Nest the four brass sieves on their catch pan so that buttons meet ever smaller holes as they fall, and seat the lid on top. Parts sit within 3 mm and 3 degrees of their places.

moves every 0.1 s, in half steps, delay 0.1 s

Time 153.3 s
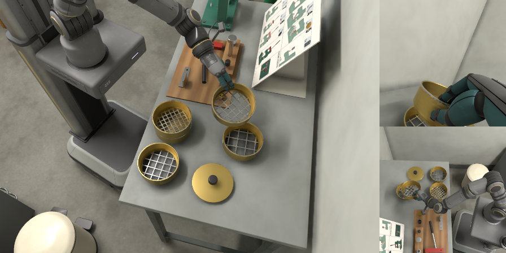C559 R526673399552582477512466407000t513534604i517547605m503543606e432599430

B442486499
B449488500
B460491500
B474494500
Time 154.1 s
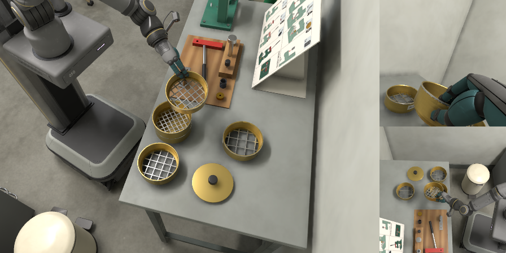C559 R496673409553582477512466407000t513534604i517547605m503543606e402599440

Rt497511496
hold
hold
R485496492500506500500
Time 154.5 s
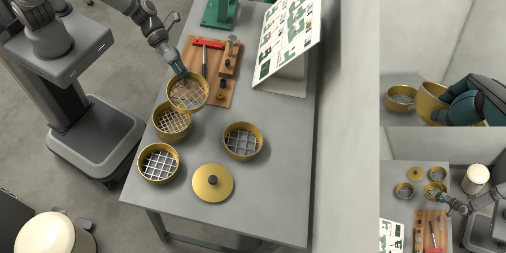C559 R496673409553582477512466407000t513534604i517547605m503543606e402599441

R471496486500512500500
R451504477500520500500
R444516473499524501500
R450528476499524501500
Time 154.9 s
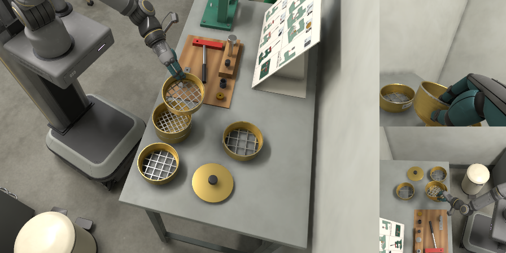C559 R491673407551582473505466406000t513534604i517547605m503543606e401598442

R464530482499518501500
R479522489
R490510495500504500500
R496502498500502500500
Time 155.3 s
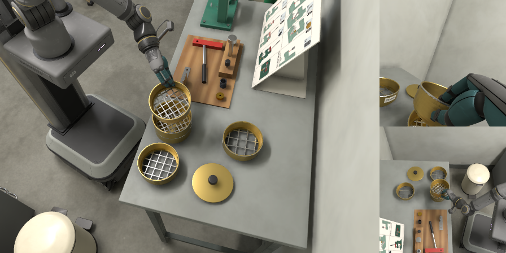C559 R485678404547582468496466406000t513534605i517547605m503543606e402599441

hold
hold
R503506497499500501500
R503514494497500503500
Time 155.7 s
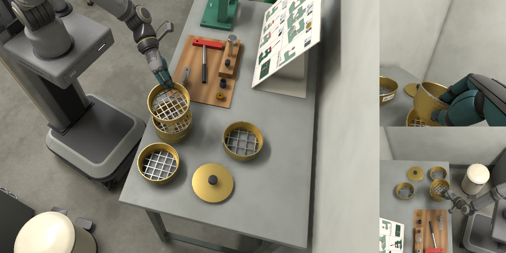C559 R484678404547582468495466406000t513534605i517547605m503543606e402599441

R506522492496500504500
R505524490
R504526493496500501500
R502524496
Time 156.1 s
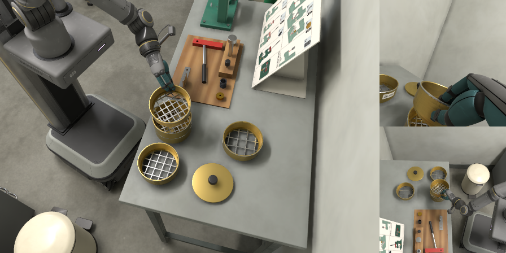C559 R485682403546582466496464407000t513534605i517547605m503543606e405602438

R500522500
R499516499
R497512497
R499508496
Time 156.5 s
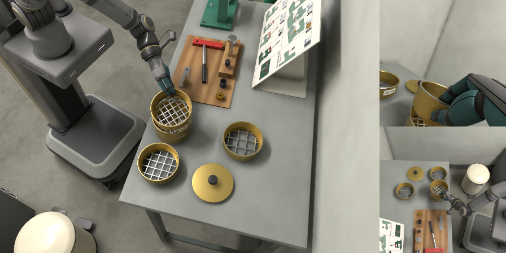C559 R485686403546582466496464407000t513534605i517547605m503543606e407603437

R499506493
R499506493497500500500
R499512496490500501500
R500518503483500502500
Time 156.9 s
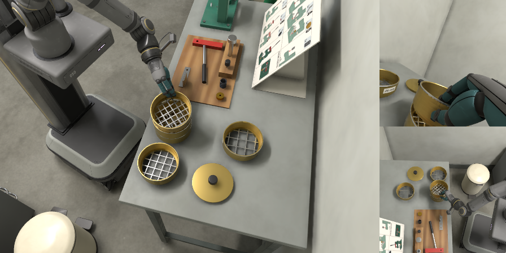C559 R485687402546582466496463407000t513534605i517547605m503543606e408604436

R500524506479500501500
R501524507479500501500
R500518506483500499500
R500514506489500500500
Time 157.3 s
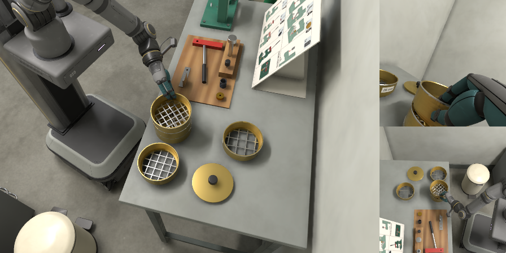C559 R485691402545578456496453412000t513534605i517547605m503543606e414609436

hold
R499504501497500500500
hold
hold
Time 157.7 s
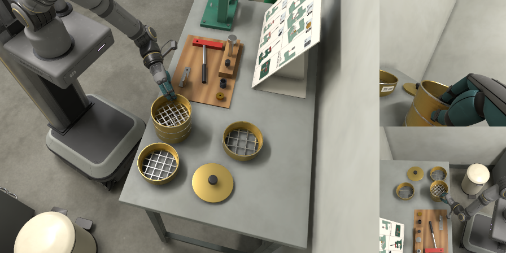C559 R485693403545576453496449414000t512534605i517547605m503543606e415610436

hold
Rt499506498i500495498m500498499
R500496500t499500500i500499500m500499500
Rt500499500i500501500m500501500
Rt500498500i500502500m500502500
Rt500498500i500502500m500503500
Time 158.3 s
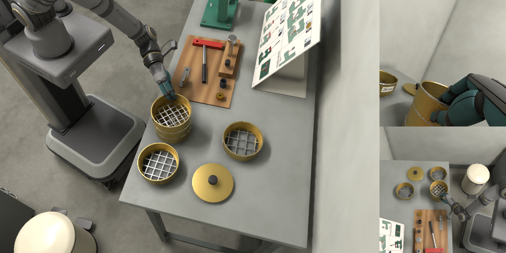C559 R486693403545576453496449414002t513532605i517549606m503544606e415610436

Rt500498500i500503500m500503500
Rt500492500i500508500m500510500
Rt500493500i500507500
Ri500503500
Rm500503500
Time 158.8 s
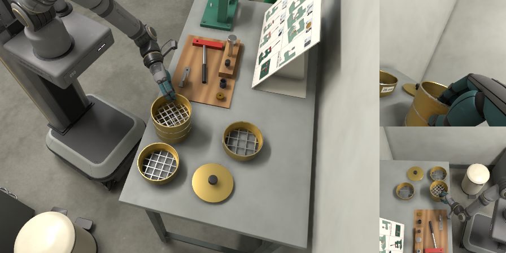C559 R486693403545576453496449414017t512525605i517556605m503553606e415610436

R499496499
R499478499t500494500i500505500m500506499
R499458499t500491500i500508500m500508499
R499436499
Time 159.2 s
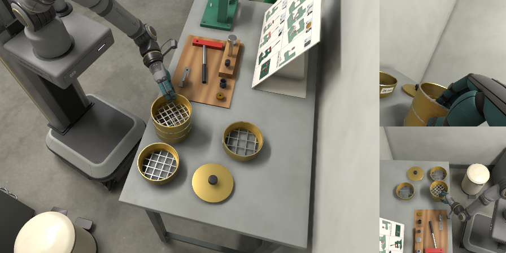C559 R485691403545576453496449414023t512522605i517557606m503557606e415610436

R499426493501498501500
R485432464504486502500
R471446431510474502500
R458464403513464502500
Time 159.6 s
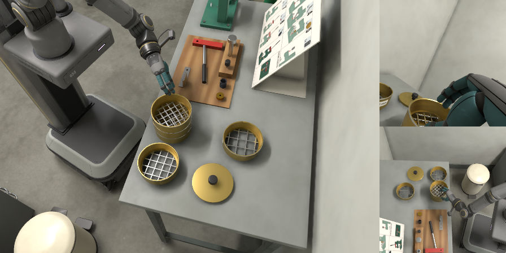C559 R485679400547577456500450413035t512516605i517563606m503563605e407603439

R452480391516460502500e417468493
R450494388516458502500e430484475
R448508387516456502500
R448524387516456502500
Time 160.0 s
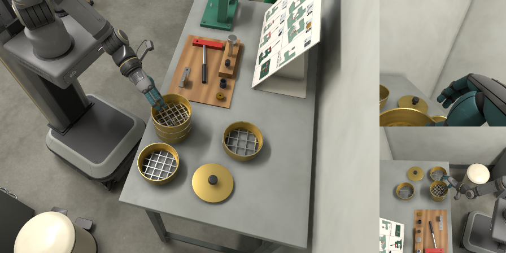C559 R477676383554580474521458412035t512515605i517563606m503563605e393596439

R451540392515458505500
R461566418511470503500
R475584450507482502500
R492584480
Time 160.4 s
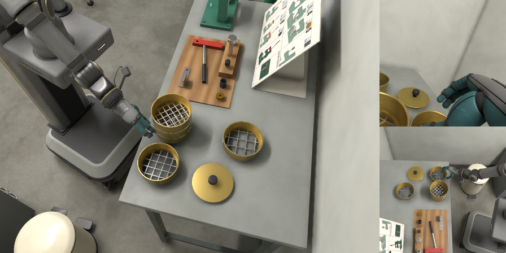C559 R469684367556583493541466415035t512515605i517563606m503563605e384601425

R499568493500496500500
R501540499
hold
hold
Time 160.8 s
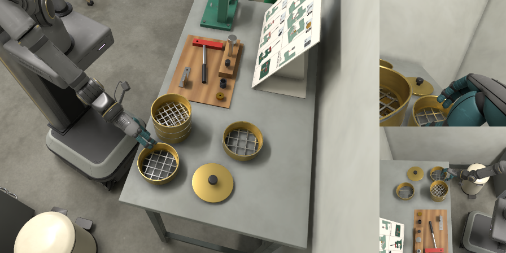C559 R469695365556583495543466416035t512515605i517563606m503563605e383609415

hold
hold
hold
R501500501
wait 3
R494518497t500505500i500497500m500498500
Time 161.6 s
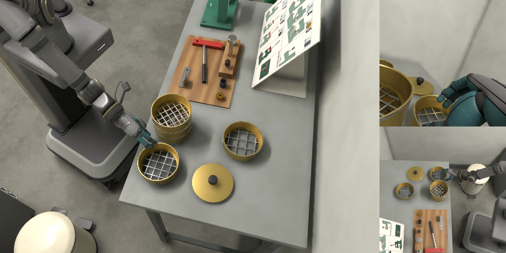C559 R469695365556583495543466416035t512515605i517563606m503563605e383609415

R490538495t500507500i500494500m500495500
R489558494t500507500
R490562495t500506500i500494500m500495500
R494556497t500505500i500494500m500495500e500544467
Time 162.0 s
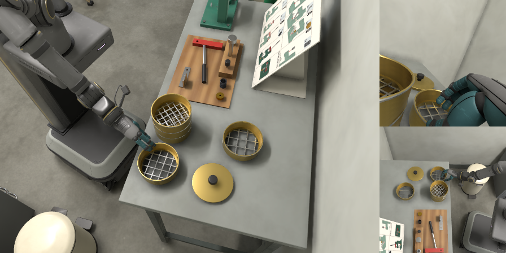C559 R468701365556583495543466416024t513522605i517558606m503559605e384614411

R497544497t500505500i500494500m500495500e498536474
R500526500501500499500t500505500i500494500m500495500e499524484
R500512500t500506500i500494500m500495500
Rt500506500i500494500m500495500
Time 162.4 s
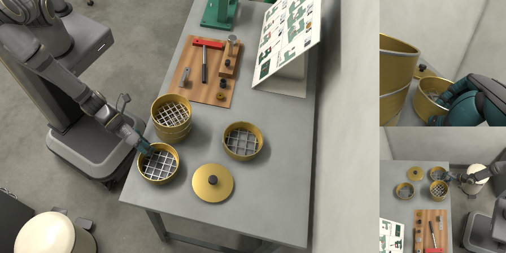C559 R467709364557582495543466416012t513527605i517551606m503553605e384619408

Rt500506499i500494499m500495500
Ri500493499m500495500
Rt500500499m500495500
Ri500499500m500495500
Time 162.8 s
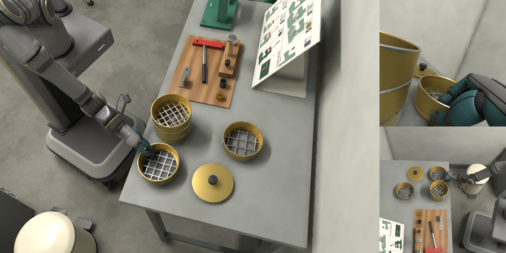C559 R467709364557582496543466416003t513531605i517546606m503548605e384619408

Rt500503499i500498499m501500500
Rt501509498i500495498m500500499
Rt501513496i500492497m500499498
Rt501513495i499491496m500497498
R500498500t501512496
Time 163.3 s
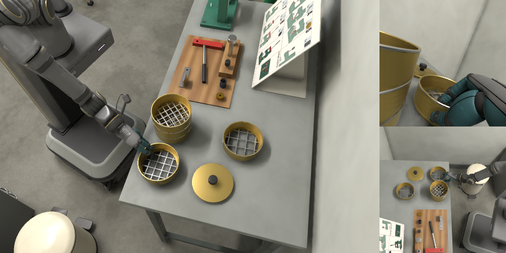C559 R467709364557582496543466416000t513533604i518545606m503545604e384619408

R500486500i499490496
R500470500
R500440500m500498499
R500412500
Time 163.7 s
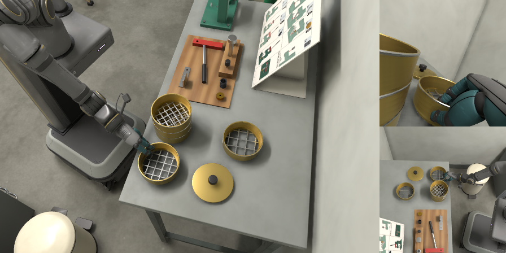C559 R467707364557582496543466416000t513533604i518545606m503544604e383618409

R500384500
R501368501
R508368517500508500500
R517378539499518501500
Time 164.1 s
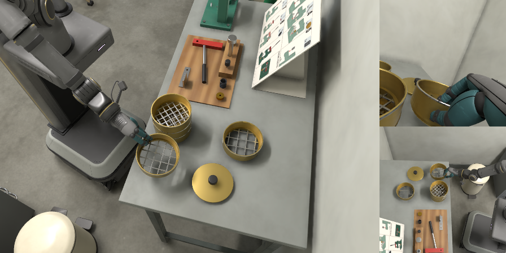C559 R467687365557582496543466416000t514533604i518545606m503545604e380604421

R531402567499526501500
R540422586499534499500
R547442599497538497500
R549456608499540499500
